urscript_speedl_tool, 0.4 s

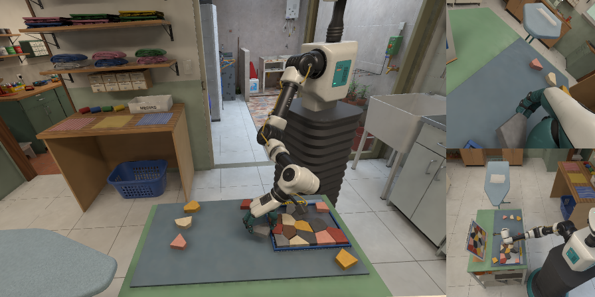R 98 599 480, 0 100 0, -100 0 -6, 56, tips 15 11 125, 24 82 125, 6 82 125, -10 40 59, -21 40 53. Base. Camera 674, -3 49 87, 100 6 0

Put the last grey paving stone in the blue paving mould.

speedl(in_tool([-0.010, -0.254, -0.001, -0.01, 0.00, -1.20]), a=5)
rq_move(147)
set_thumb([0.000, 0.000, 0.000])
set_index([0.000, 0.000, 0.000])
set_middle([0.000, 0.000, 0.000])
set_ring([0.000, 0.002, -0.002])
set_little([-0.001, 0.002, -0.003])
set_base([0.000, 0.000, 0.000])
